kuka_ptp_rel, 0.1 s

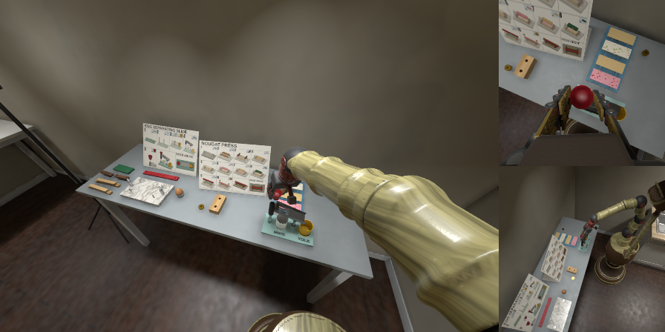R joints -20 -15 28 105 -1 41 0, 520 182 249, 34 12 -93, 35 -94 1, 45. Torso joints 190. Camera 55 210 808, 73 15 -67, 20 -98 0

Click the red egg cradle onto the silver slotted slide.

PTP_REL {A1 -0.35, A2 -0.23, A3 0.18, A4 0.39, A5 -0.18, A6 -0.34, A7 0.46}
GRIP(36.1)
